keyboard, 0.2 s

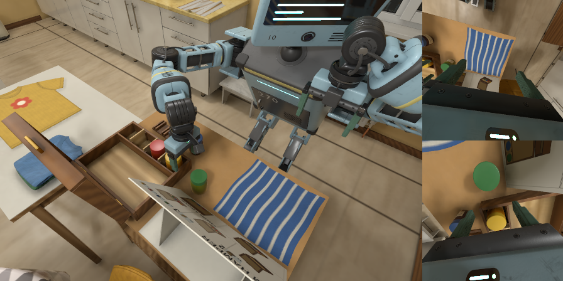R -79 633 481, -1 100 0, -62 -1 -79, 84. L 290 410 438, 0 100 0, 79 0 -62, 110. Base. Camera 757, 1 75 67, 100 -2 0

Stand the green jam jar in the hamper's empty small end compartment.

R> d28 f1 s24 q1
